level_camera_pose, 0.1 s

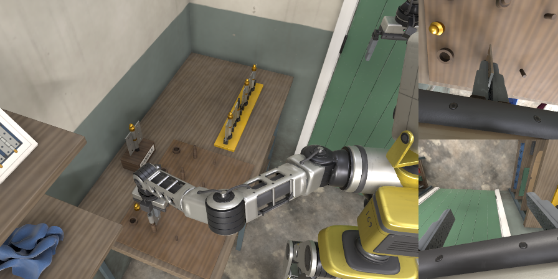R 552 605 852, 0 100 0, -99 0 11, 110. L -174 990 532, 0 100 0, 93 0 -38, 3. Base. Camera 1082, 0 76 65, 100 0 0
R638651463500600500401500511110 L457747383500600500593500462003 B500500500

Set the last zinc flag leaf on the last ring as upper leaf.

L457735383500600500593500462000
